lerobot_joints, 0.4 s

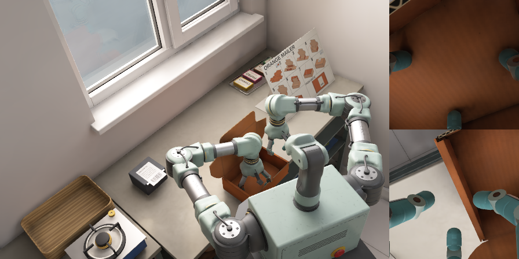R joints 86 38 -82 109 128 -118 49, 468 -168 103, 0 0 -100, 49 87 0, 48, tips 0 -32 147, 28 16 146, -28 16 146. L joints 85 10 -99 106 112 -98 60, 408 -26 17, 1 -1 -100, -41 91 -1, 98, tips 0 61 147, 49 -29 146, -46 -27 147. Torso joints 266. Base. Camera -455 381 1291, 70 -17 -70, -35 -93 -13
{"right_j1.pos": 85.6, "right_j2.pos": 38.1, "right_j3.pos": -82.1, "right_j4.pos": 109.1, "right_j5.pos": 127.9, "right_j6.pos": -118.0, "right_j7.pos": 49.4, "right_grip.pos": 34, "right_thumb_x.pos": 0.0, "right_thumb_y.pos": -32.3, "right_thumb_z.pos": 146.8, "right_index_x.pos": 27.5, "right_index_y.pos": 16.0, "right_index_z.pos": 146.4, "right_middle_x.pos": -27.6, "right_middle_y.pos": 15.9, "right_middle_z.pos": 146.3, "left_j1.pos": 85.5, "left_j2.pos": 10.3, "left_j3.pos": -99.1, "left_j4.pos": 105.5, "left_j5.pos": 111.9, "left_j6.pos": -97.5, "left_j7.pos": 60.0, "left_grip.pos": 69, "left_thumb_x.pos": 0.0, "left_thumb_y.pos": 60.5, "left_thumb_z.pos": 146.7, "left_index_x.pos": 49.5, "left_index_y.pos": -29.1, "left_index_z.pos": 146.0, "left_middle_x.pos": -46.3, "left_middle_y.pos": -26.5, "left_middle_z.pos": 146.6, "t1.pos": 266.4, "forward.pos": 0.0, "left.pos": 0.0, "turn_left.pos": 0.0}

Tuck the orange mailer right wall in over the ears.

{"right_j1.pos": 83.3, "right_j2.pos": 37.9, "right_j3.pos": -78.6, "right_j4.pos": 108.1, "right_j5.pos": 129.4, "right_j6.pos": -121.8, "right_j7.pos": 30.4, "right_grip.pos": 41, "right_thumb_x.pos": 0.0, "right_thumb_y.pos": -38.1, "right_thumb_z.pos": 146.8, "right_index_x.pos": 31.7, "right_index_y.pos": 18.6, "right_index_z.pos": 146.4, "right_middle_x.pos": -31.8, "right_middle_y.pos": 18.5, "right_middle_z.pos": 146.3, "left_j1.pos": 84.0, "left_j2.pos": 10.2, "left_j3.pos": -99.7, "left_j4.pos": 104.6, "left_j5.pos": 110.9, "left_j6.pos": -97.3, "left_j7.pos": 59.3, "left_grip.pos": 78, "left_thumb_x.pos": 0.0, "left_thumb_y.pos": 63.5, "left_thumb_z.pos": 146.7, "left_index_x.pos": 53.9, "left_index_y.pos": -31.1, "left_index_z.pos": 147.2, "left_middle_x.pos": -55.1, "left_middle_y.pos": -31.7, "left_middle_z.pos": 147.2, "t1.pos": 265.6, "forward.pos": 0.1, "left.pos": -0.1, "turn_left.pos": 0.0}
